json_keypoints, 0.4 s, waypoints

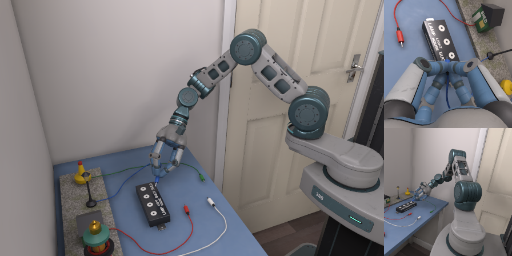R 499 -385 87, 63 33 -70, 37 -92 -10, 5, tips 0 -11 157, 9 0 157, 0 13 158, -14 0 157. Camera 881 338 699, -50 -72 -48, -82 57 1
{"arm": {"points": [423.5, -425.0, 171.2, 494.6, -373.7, 88.3, 503.8, -396.4, 85.8], "thumb": [0.0, -10.5, 157.0], "index": [9.3, 0.0, 157.2], "middle": [0.0, 13.1, 157.5], "ring": [-14.5, 0.0, 157.3]}}

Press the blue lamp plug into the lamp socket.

{"arm": {"points": [439.0, -378.2, 194.5, 499.5, -344.5, 95.9, 513.0, -358.1, 101.6], "thumb": [0.0, -3.7, 153.2], "index": [-3.5, 0.0, 150.4], "middle": [0.0, 0.5, 150.8], "ring": [-1.6, 0.0, 151.3]}}
